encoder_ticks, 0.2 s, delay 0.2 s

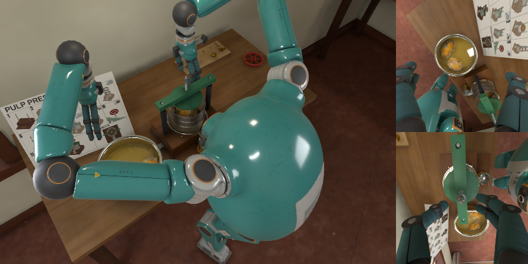R joints 143 61 -94 114 128 -83 -88, 356 -79 359, -1 0 -100, -97 25 1, 52, tips 0 -35 145, 12 34 147, -12 34 146. L joints 122 79 -77 103 -65 102 9, 440 247 377, 0 0 -100, 71 -70 0, 126, tips 0 88 137, 12 -87 139, -12 -87 139. Torso joints 451. Base. Camera -141 489 1104, 34 -44 -83, -78 -63 2
3671,2737,980,3349,3506,1107,1045,52,0,-35,145,12,34,147,-12,34,146,3431,2945,1177,3216,1312,3209,2148,126,0,88,137,12,-87,139,-12,-87,139,451,0,0,2048

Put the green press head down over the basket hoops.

3659,2735,977,3362,3492,1122,1052,52,0,-35,145,12,34,147,-12,33,146,3431,2944,1177,3216,1312,3209,2147,126,0,87,138,12,-86,139,-12,-86,138,451,0,0,2048
